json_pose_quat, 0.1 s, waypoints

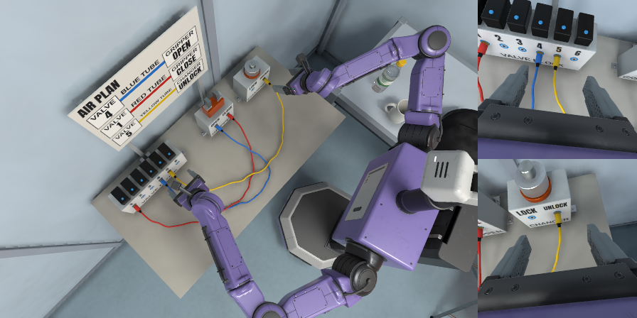R 559 -258 175, 66 -14 -74, -22 -98 -1, 87. L 675 276 176, 70 -14 -70, -21 -98 -1, 85. Base. Camera 417 325 1188, 13 -22 -97, -86 -51 0
{"right": {"position": [0.559, -0.258, 0.175], "rotation": [0.037, 0.926, -0.102, 0.362], "gripper": 0.087}, "left": {"position": [0.675, 0.276, 0.176], "rotation": [0.037, 0.918, -0.097, 0.383], "gripper": 0.085}, "base": [0.000, 0.000, 0.000]}

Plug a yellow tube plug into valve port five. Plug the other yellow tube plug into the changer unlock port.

{"right": {"position": [0.541, -0.255, 0.195], "rotation": [0.040, 0.926, -0.103, 0.361], "gripper": 0.094}, "left": {"position": [0.656, 0.279, 0.198], "rotation": [0.039, 0.919, -0.098, 0.380], "gripper": 0.094}, "base": [0.001, 0.000, 0.000]}
